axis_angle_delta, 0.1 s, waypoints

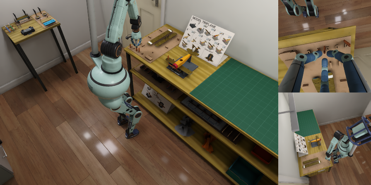R 293 226 877, -1 2 -100, 48 88 1, 16, tips 0 -16 147, 13 7 146, -14 8 147. Base. Camera -402 -1114 2016, 29 57 -77, 86 -50 -4

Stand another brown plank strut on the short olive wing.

position: 0.1 0.1 -1.7; gripper: 1.5; thumb: 0.0 0.1 0.0; index: 0.1 0.0 0.0; middle: -0.1 -0.1 0.0
base: 0.0 0.0 0.0
